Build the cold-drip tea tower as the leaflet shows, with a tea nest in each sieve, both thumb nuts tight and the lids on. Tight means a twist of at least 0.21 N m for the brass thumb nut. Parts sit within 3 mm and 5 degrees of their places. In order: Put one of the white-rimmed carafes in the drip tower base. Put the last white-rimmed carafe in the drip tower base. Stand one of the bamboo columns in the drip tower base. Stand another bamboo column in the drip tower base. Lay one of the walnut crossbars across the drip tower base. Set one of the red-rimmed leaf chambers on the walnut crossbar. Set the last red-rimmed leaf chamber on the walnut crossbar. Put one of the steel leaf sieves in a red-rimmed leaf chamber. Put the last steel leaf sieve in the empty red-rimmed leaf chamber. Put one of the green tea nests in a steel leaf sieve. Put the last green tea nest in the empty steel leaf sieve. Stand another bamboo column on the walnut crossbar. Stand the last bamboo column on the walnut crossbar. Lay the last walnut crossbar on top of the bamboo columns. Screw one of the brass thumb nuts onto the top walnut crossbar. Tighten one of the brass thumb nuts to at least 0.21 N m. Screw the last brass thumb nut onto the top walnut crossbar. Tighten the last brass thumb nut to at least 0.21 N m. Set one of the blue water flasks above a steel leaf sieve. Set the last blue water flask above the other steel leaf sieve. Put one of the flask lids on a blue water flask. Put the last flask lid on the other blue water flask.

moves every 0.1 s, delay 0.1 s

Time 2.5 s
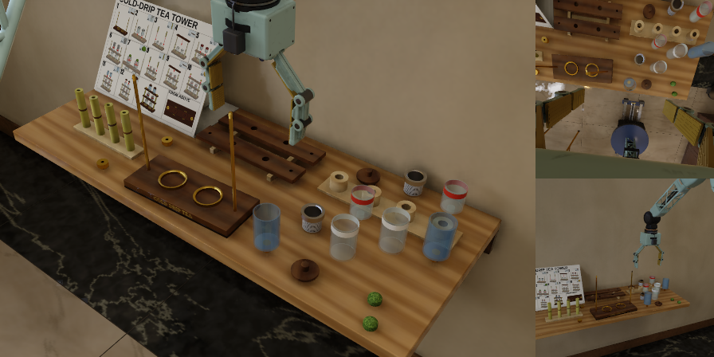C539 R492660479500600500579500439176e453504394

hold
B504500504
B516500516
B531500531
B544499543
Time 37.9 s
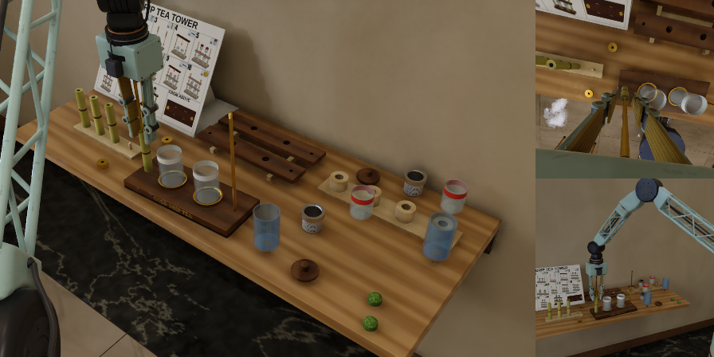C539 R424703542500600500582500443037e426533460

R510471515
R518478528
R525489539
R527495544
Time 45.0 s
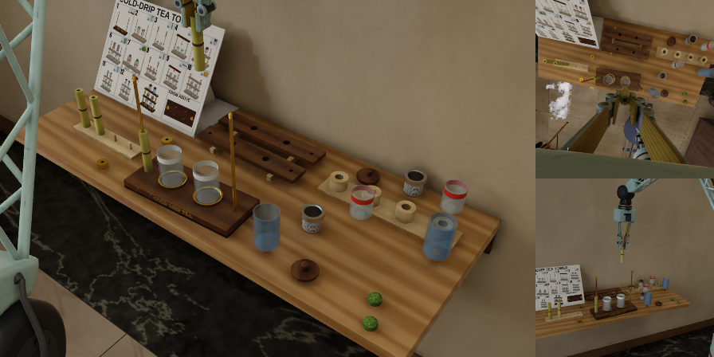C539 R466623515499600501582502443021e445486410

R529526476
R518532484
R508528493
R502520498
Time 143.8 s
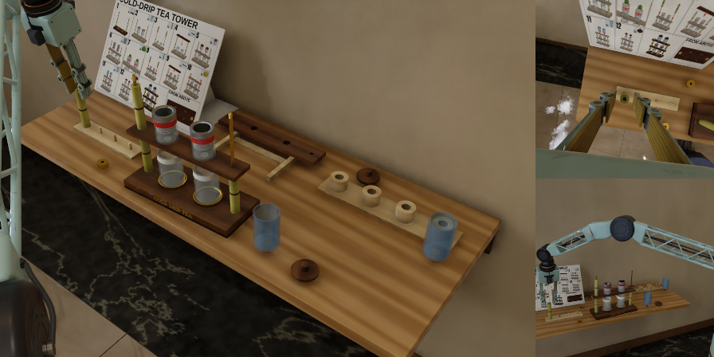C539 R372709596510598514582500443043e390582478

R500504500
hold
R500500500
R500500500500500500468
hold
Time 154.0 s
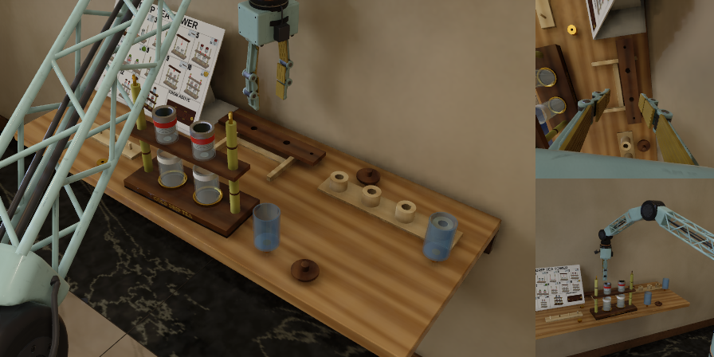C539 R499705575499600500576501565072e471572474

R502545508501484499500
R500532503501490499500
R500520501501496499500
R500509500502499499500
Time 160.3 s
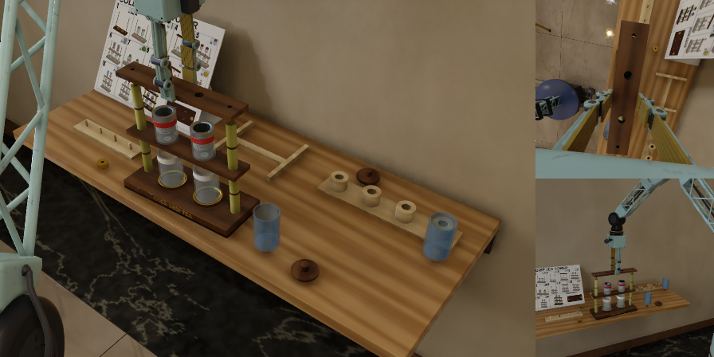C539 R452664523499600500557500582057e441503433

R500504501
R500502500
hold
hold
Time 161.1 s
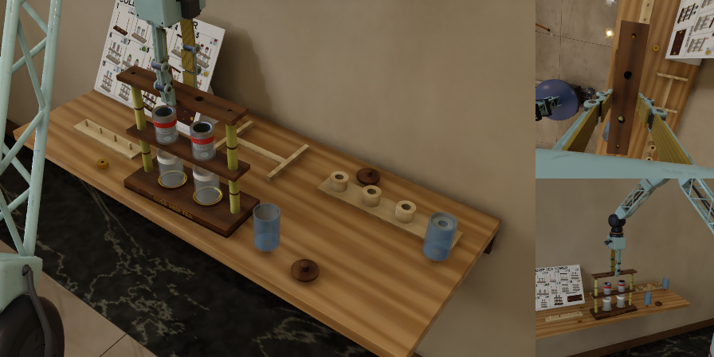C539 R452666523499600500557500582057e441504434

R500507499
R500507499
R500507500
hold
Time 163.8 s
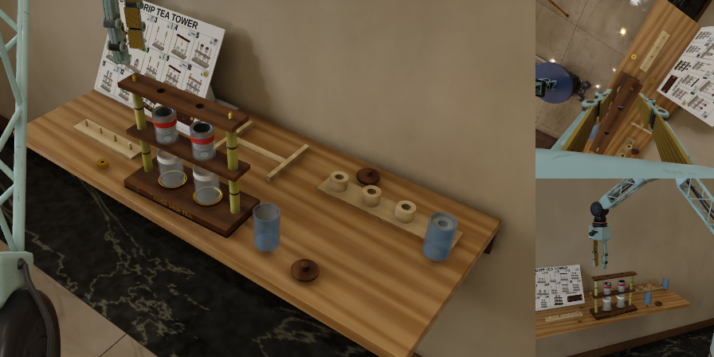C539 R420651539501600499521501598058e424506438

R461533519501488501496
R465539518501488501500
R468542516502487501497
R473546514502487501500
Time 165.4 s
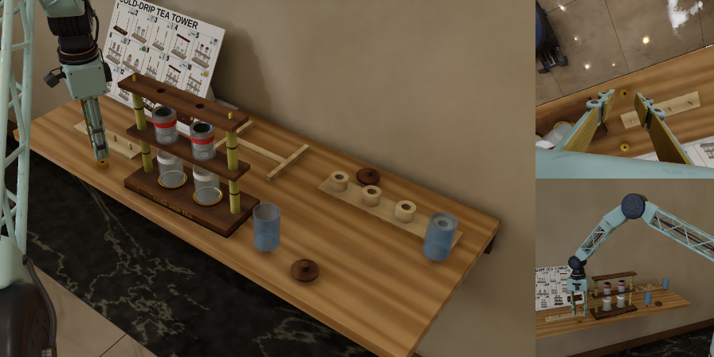C539 R392724553500600499458501591051e405555471

hold
R500500500
hold
hold
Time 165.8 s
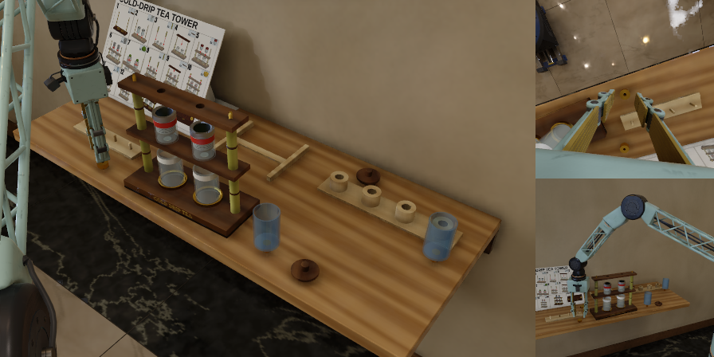C539 R392725553500600500457500590051e405556472

hold
R500505500
R500511500
R500518500
R500521500
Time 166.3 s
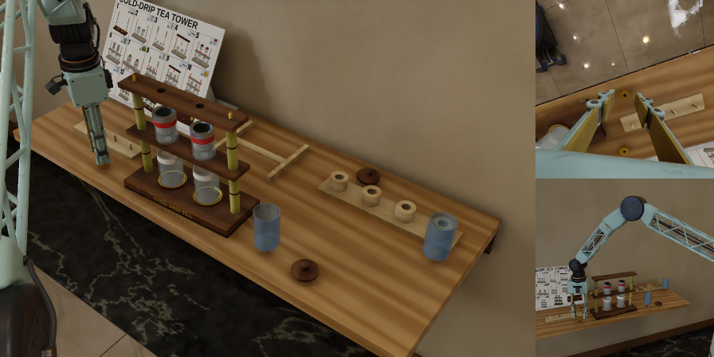C539 R392729553500600500457500590051e405558472

R500518500
R500511500
R500504499
hold
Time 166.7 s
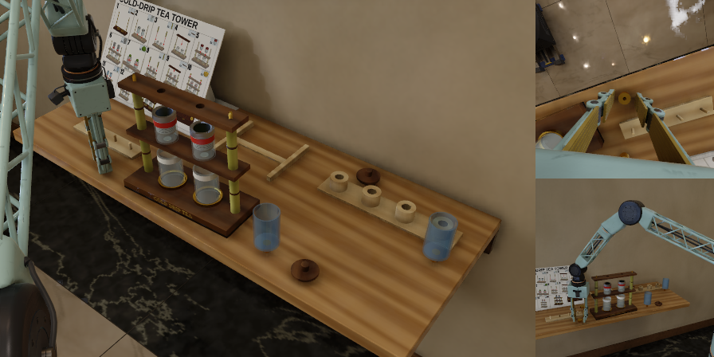C539 R392735553500600500457500590051e404563475

R500501500
R500500500500500500467
hold
hold
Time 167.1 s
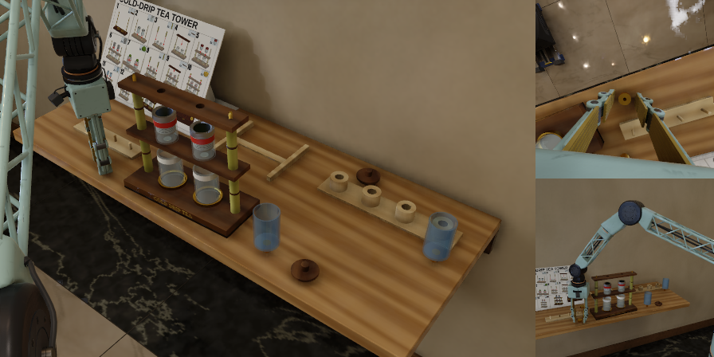C539 R392735553500600500457500590041e404563475

hold
hold
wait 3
R500493500
R500485500
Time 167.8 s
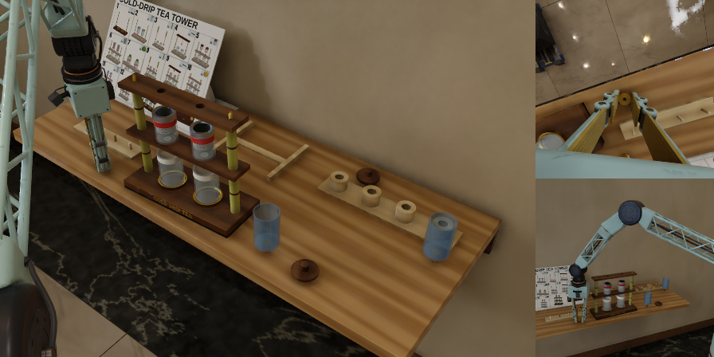C539 R392735553500600500457500590029e404562474

R500470500500496500500
R501459501500492500500
R502449500499490500500
R503446499499489500500
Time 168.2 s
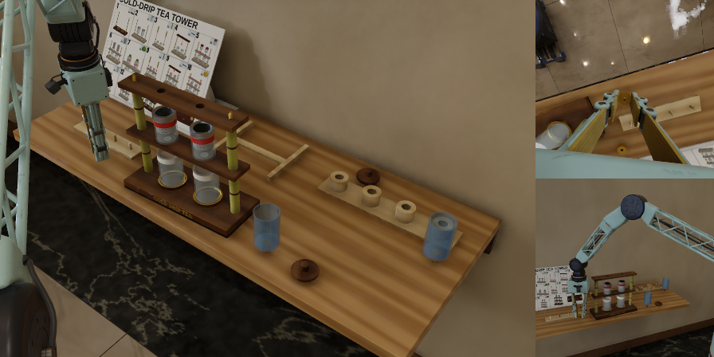C539 R392721553500600501450499587029e405550469

R504445498498489500500
R505445498498489500500
R507445499498488500500
R509445498499488499500
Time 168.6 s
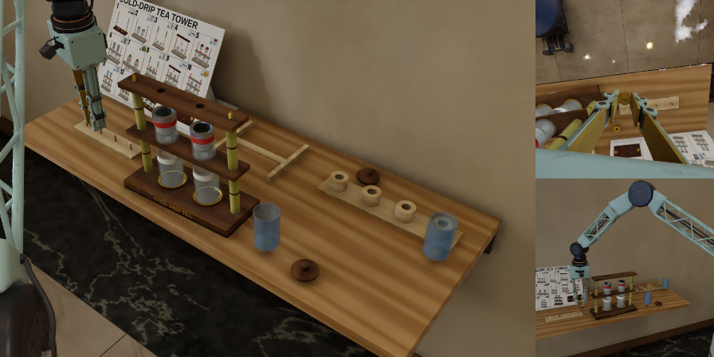C539 R394700552500600501438499578029e407539462

R512445496499489499500
R514446495498489500500
R517447495498488500500
R520449494498488500500
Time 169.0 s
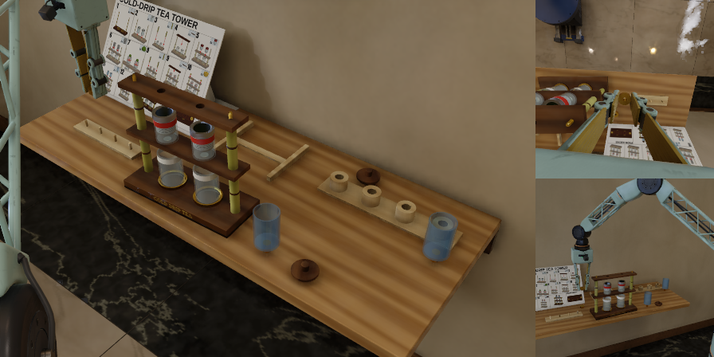C539 R399677550500600501425499566029e411525453

R525451492499489499500
R529453491499489499500
R532459490499489500500
R533468490498490500500
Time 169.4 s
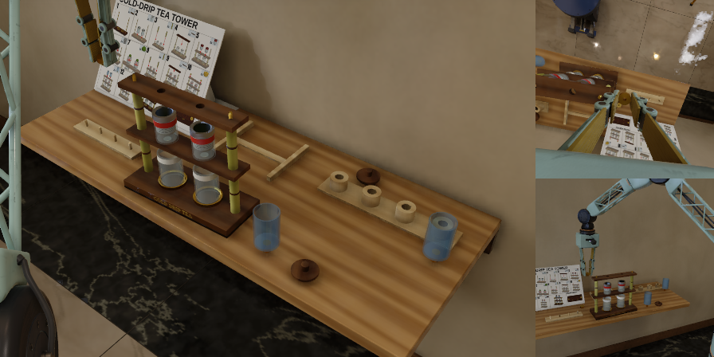C539 R409655547500600501415499552029e418513444

R531485490498491500500
R525503492499493499500
R517523495499493499500
R509533497499492499500
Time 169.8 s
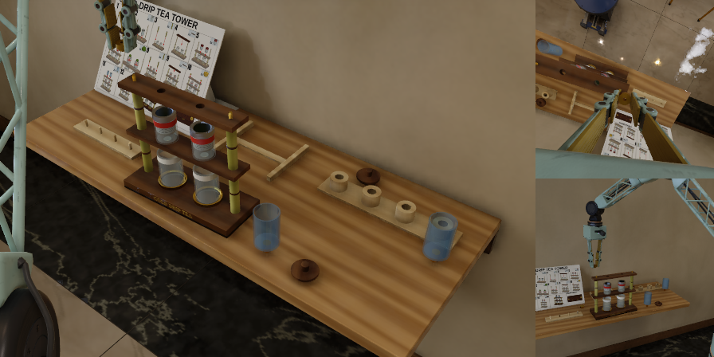C539 R422649542499600500408499539029e425508440

R504531499500494499500
R501519500
R500506500
hold
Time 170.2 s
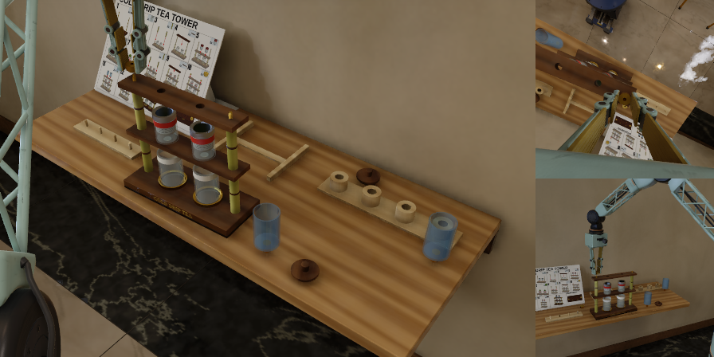C539 R424660542500600499405500533029e426512443

hold
hold
R500503500
R500506500
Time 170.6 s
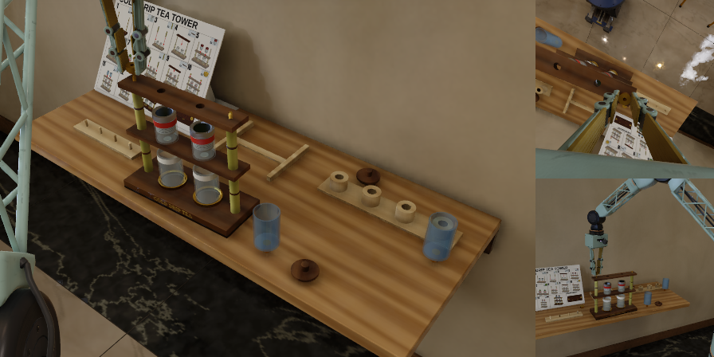C539 R424660542500600500406500533029e426512443

R499508500
R499507499
R500506500
R500506500
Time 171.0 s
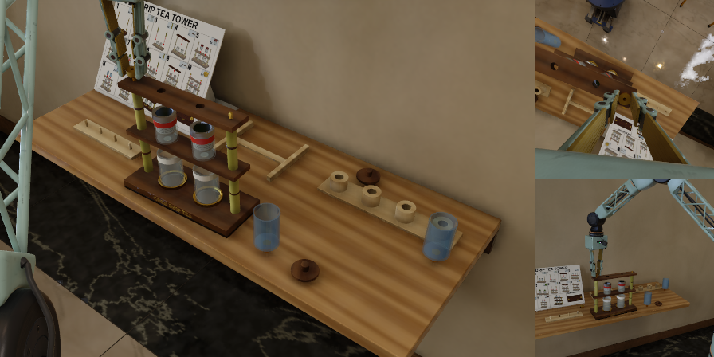C539 R424663542500600500406500533029e425513444

hold
hold
R499501500500516500500
R499501500500533500500
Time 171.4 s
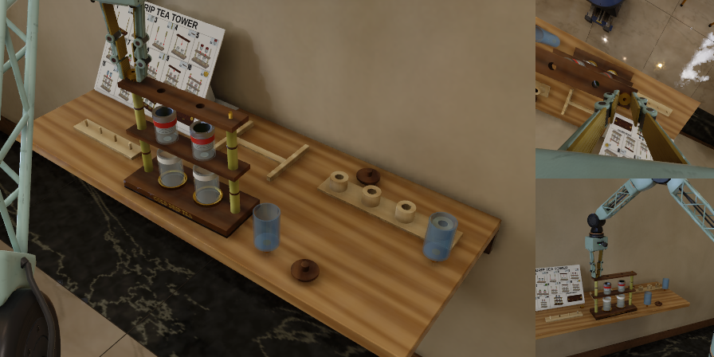C539 R424665542500600500406500533029e425513444

R499501500500540500500
R500501500500540500500
R500501500501540500500
R500501500501541500500
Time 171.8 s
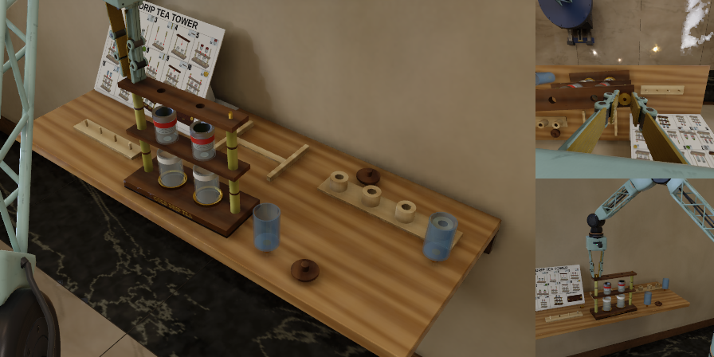C539 R424665542501600500442501581029e425513445

R499501500500540500500
R499500500500539501500
R500500499500540501500
R500500499500540500500
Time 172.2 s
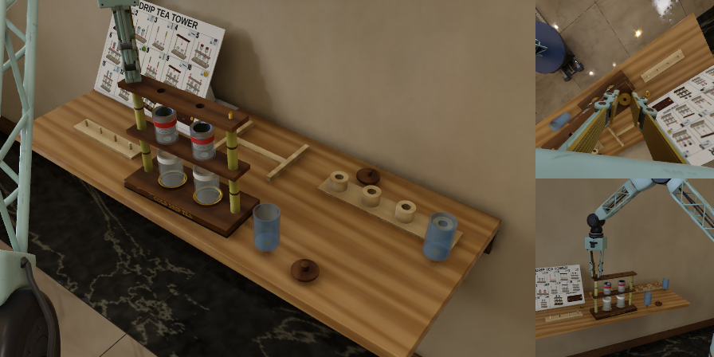C539 R424665542501600500498500600029e425513445

R500500499500540500500
R499500499500540500500
R500500499500540500500
R500500499500539500500
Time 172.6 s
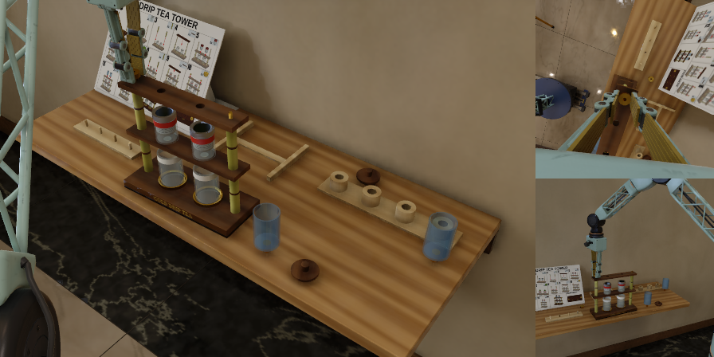C539 R424665542501600500556500583029e425513445

R500500499500539500500
R499500499500540500500
R499500499500540500500
R499500499500540500500
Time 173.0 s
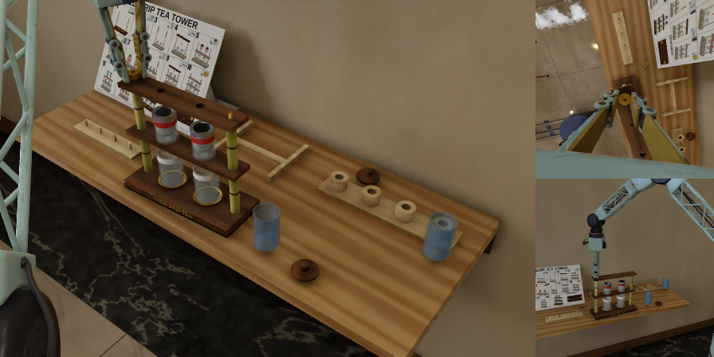C539 R424665542501600500590499544029e425514445

R500500499500540500500
R499500499500540500500
R499500499500540500500
R499500499500540500500
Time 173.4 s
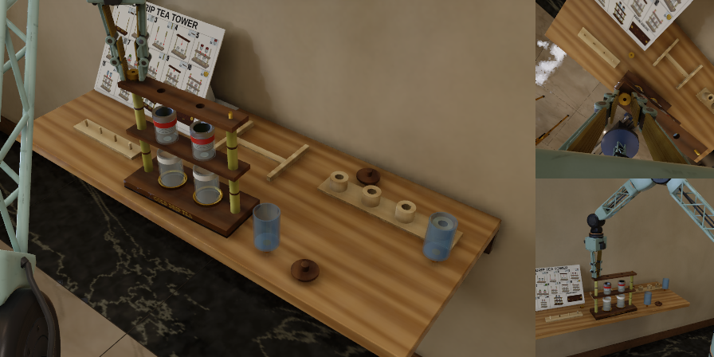C539 R424665542501600500599499485029e425514445

R499500499500540500500
R499500499500540500500
R499500499500539500500
R499500499500539501500
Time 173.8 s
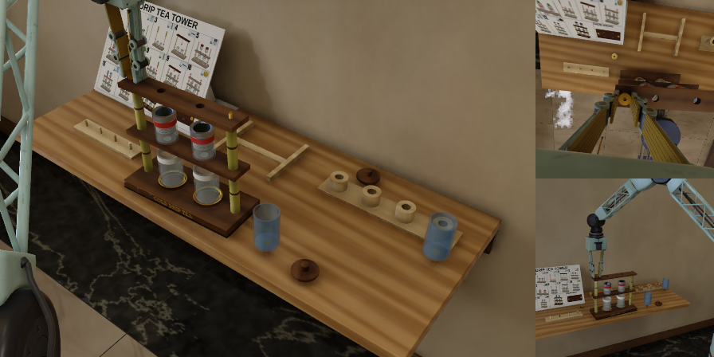C539 R424665542501600500568499426029e425514445

R499500499500540501500
R499500499500540500500
R499500499501540500500
R499500499501540500500
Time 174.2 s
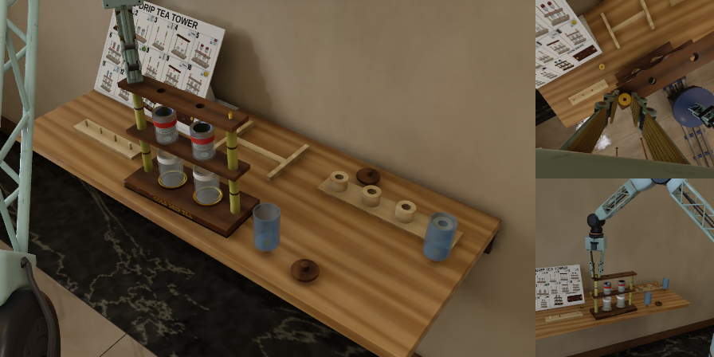C539 R424665542501600500522500402029e425514445

R499500499500540501500
R499500499500540501500
R499500499500540501500
R499500500500539500500
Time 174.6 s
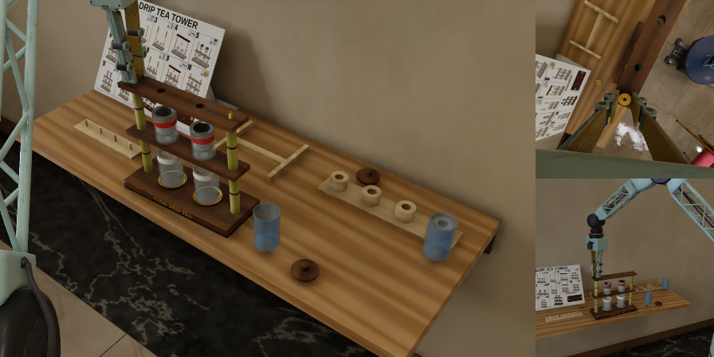C539 R424665542501600500462500407029e425513445

R499500500500539500500
R499500500501540500500
R499500500501540501500
R499500500500535500515
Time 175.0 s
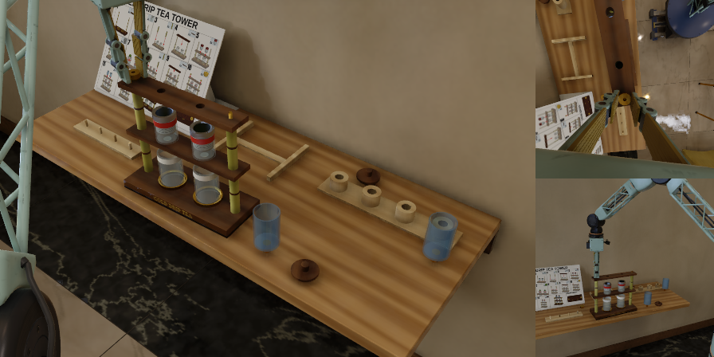C539 R424665542501600500412501452029e425513445

R499500500500520500510
hold
hold
hold
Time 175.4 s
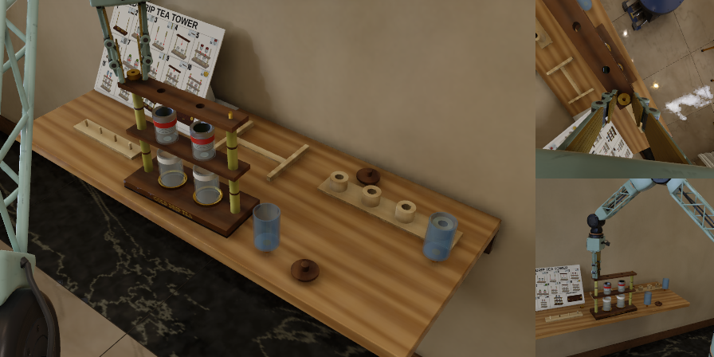C539 R424665542501600500403501475039e425514445

hold
hold
R500500500500483500500
R500500500500466500500
R500500500500459500500
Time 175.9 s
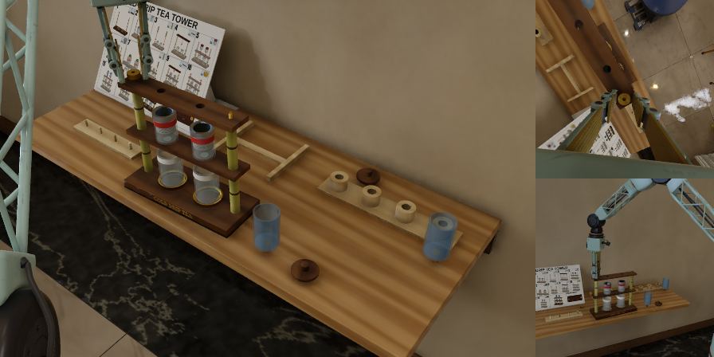C539 R424665542501600500406501466039e425513445

R500500500500459500500
R500499500500459500500
R500499500499460500500
R500500500499460500500
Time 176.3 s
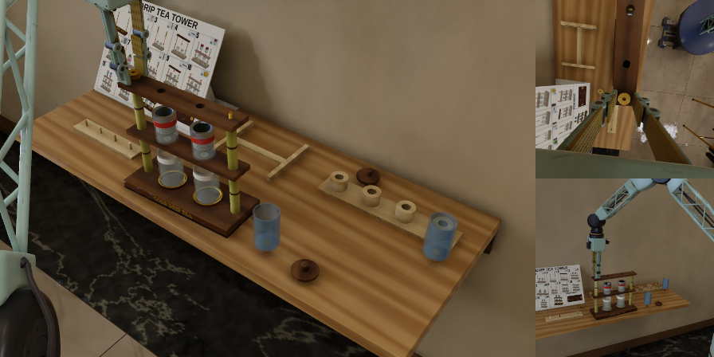C539 R424665542500600500444501417039e425513444

R500501500500460500500
R500500500500460500500
R500499500500459500500
R500501500500459500500
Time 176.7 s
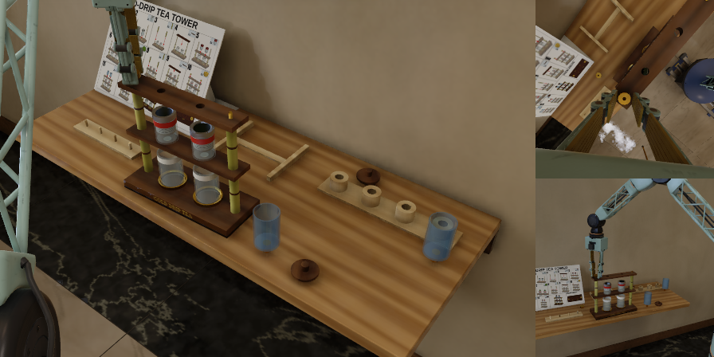C539 R424665542500600500501500400039e425513445

R500500499500460500500
R500500500500460500500
R500500501500460500500
R500500500499460500500
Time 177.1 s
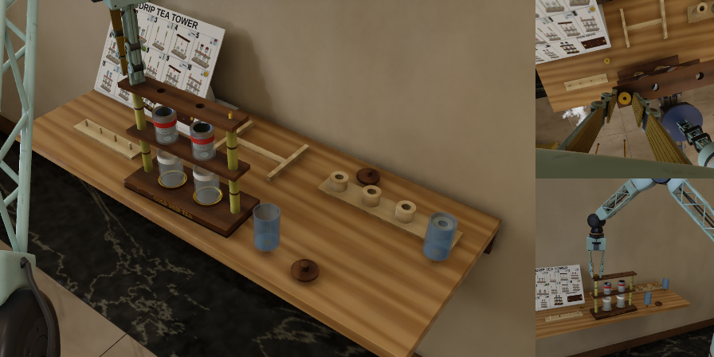C539 R424665542500600500559500419039e425513444

R500500500499460500500
R500500500500460500500
R500500500500459500500
R500500500500459500500
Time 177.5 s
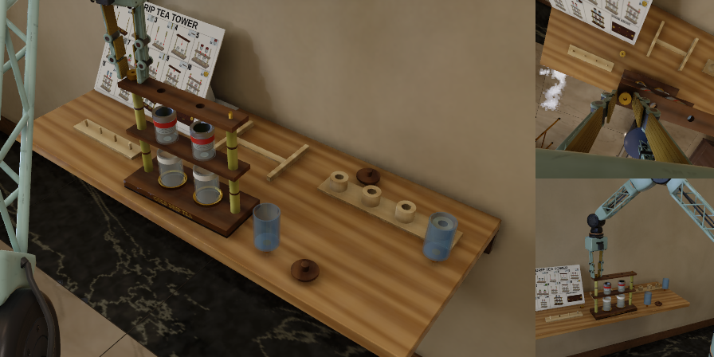C539 R424665542500600500597500476039e425514445

R500500500500460500500
R500500499500460500500
R500500500500460500500
R500500500500460500500
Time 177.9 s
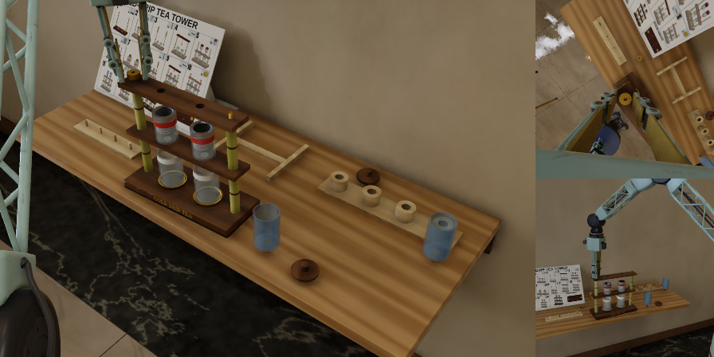C539 R424665542500600500593500536039e425513445

R500500500500460500500
R500500500500460500500
R500500500500459500500
R500500500500459500500
